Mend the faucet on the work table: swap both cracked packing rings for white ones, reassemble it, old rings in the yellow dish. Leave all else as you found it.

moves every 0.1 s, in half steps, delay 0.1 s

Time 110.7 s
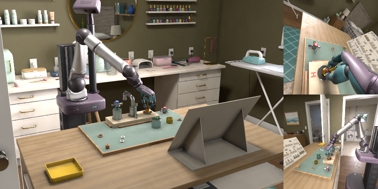C517 R511646682500600500599500487014t515530625i524559626m506558626r490540566l479539560e415547713

R496494501m500497498
R496480501t502508498i499494499r500500497l501500497
R496460501r500500497l500500497
R498436500t503509498
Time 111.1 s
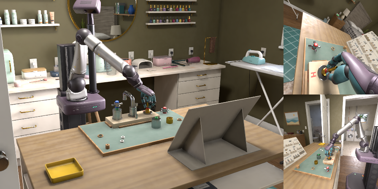C517 R511645682500600500599500487012t514532624i524558626m507559625r490540563l479539557e414547713

R498422500i499494498r500500497l500501498
R498422500l500501498
R498434500r500501498
R498456500r499501498l500501499
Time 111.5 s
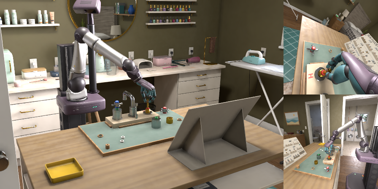C517 R511636682500600500599500487012t515531625i525558626m507559625r491540560l479540554e411545717

Rt502510498i498494498m499496499l500501499
Rr500501498l500501499
Rl500501499
Rt502510497m500496498r500501499
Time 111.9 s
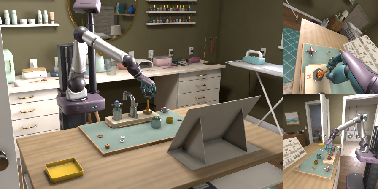C517 R511630682500600500599500487012t515531625i524558626m506559625r490541558l478541553e410545719

Ri499493497
R495494497t502511497r499501499l500500499
R489484480500504500500
R478476454498510500500r500501499
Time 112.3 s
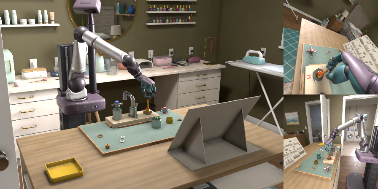C517 R511630682500600500599500487012t515531625i525557626m506558625r490542557l478542552e410545719

R463478412496520499500
R452486376496530499500
R441492350493536498500
R438496336493538498500
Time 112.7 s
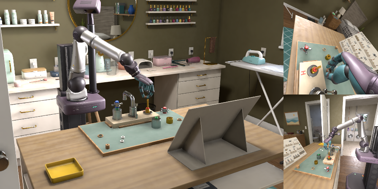C517 R508627672500600499598500479012t515531625i525557626m506558625r490543556l478541551e409544718

R434498331493540498500
R432498331493540498500
R430498332493540498500
R428498332493540498500
